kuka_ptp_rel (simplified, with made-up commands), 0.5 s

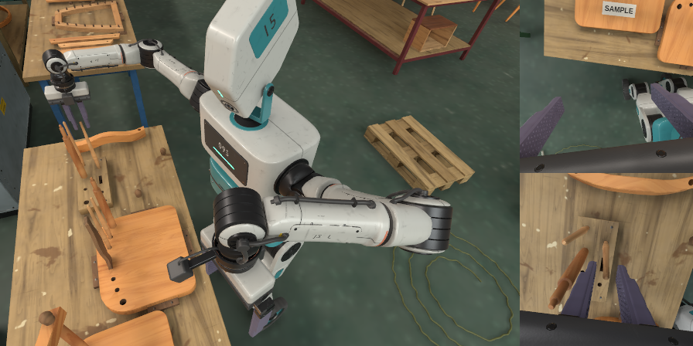R joints 119 86 -115 80 -89 95 -80, 382 -602 275, -1 0 -100, -96 28 0, 30. L joints -8 131 34 100 135 -101 30, 355 335 519, 0 0 -100, 0 -100 0, 128. Torso joints 394. Base. Camera 498 508 1111, -47 -48 -74, -78 62 9

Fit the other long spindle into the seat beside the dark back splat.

R: PTP_REL {A1 -5.06, A2 0.34, A3 -2.03, A4 0.56, A5 0.69, A6 -7.07, A7 0.24}
